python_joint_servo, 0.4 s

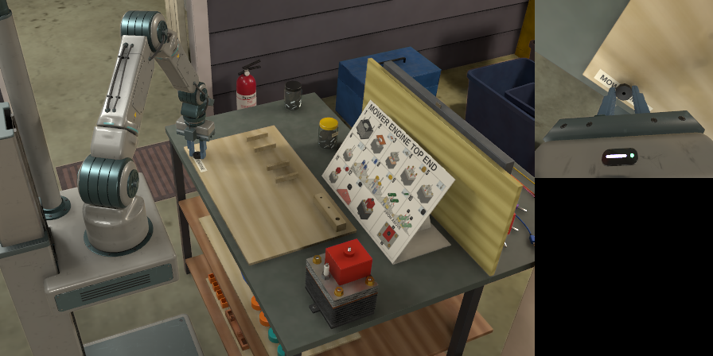R joints -58 49 -7 101 11 30 -2, 377 411 741, 0 0 -100, 72 -69 0, 29. Torso joints 479. Base. Camera -26 -1170 1926, 29 73 -62, 93 -38 0
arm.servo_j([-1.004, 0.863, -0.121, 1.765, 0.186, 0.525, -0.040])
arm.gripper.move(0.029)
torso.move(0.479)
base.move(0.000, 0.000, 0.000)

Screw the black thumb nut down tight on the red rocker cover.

arm.servo_j([-0.987, 0.788, -0.126, 1.809, 0.171, 0.555, -0.060])
arm.gripper.move(0.019)
